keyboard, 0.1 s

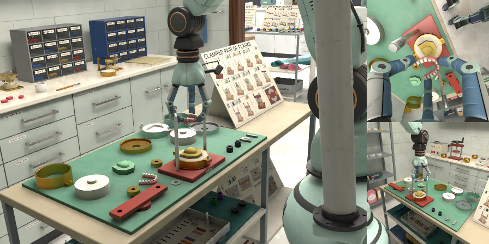R 6 334 1033, 1 100 0, -12 0 -99, 53, tips 0 -36 147, 27 16 146, -32 19 147. Base. Camera 499, -1 32 95, 100 4 0

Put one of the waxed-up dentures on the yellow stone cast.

> a1 f21 s1 x15
